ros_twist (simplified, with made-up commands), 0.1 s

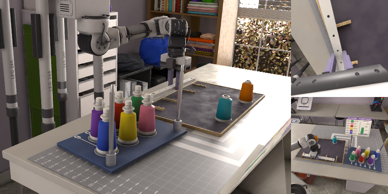R 586 87 50, 1 0 -100, 100 0 1, 21. Base. Camera 1244 -1022 436, -55 77 -32, 81 59 4

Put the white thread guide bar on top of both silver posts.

twist: {linear: {x: 0.060, y: -0.141, z: 0.170}, angular: {x: 0.00, y: 0.00, z: 0.00}}
gripper: {position: 0.000}
cmd_vel: {linear: {x: 0.000, y: 0.000}, angular: {z: 0.00}}
